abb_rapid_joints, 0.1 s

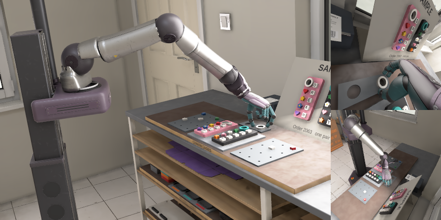R joints 21 76 41 72 75 -40 -89, 722 -11 45, 0 0 -100, 92 -39 0, 42, tips 15 18 124, 24 75 125, 6 75 125, -10 40 66, -21 39 60. Torso joints 832. Base. Camera 145 -1604 639, 12 95 -29, 98 -16 -10
MoveAbsJ [21.3,76.1,41.1,72.0,75.3,-39.9,-89.1], vmax, fine, tool0;
g_MoveTo 41.9;
Set_thumb [15.2,18.1,124.5];
Set_index [23.8,75.3,125.5];
Set_middle [6.5,74.9,124.9];
Set_ring [-9.6,40.0,65.8];
Set_little [-21.2,38.8,59.6];
Set_torso [831.5];
Set_base [0.0,0.0,0.0];

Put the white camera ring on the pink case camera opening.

MoveAbsJ [21.0,76.8,40.7,71.5,74.7,-39.7,-88.3], vmax, fine, tool0;
g_MoveTo 41.8;
Set_thumb [15.2,18.6,124.3];
Set_index [23.6,74.7,125.4];
Set_middle [6.4,75.0,124.9];
Set_ring [-9.6,40.0,65.4];
Set_little [-20.9,38.9,59.4];
Set_base [0.1,0.0,0.0];
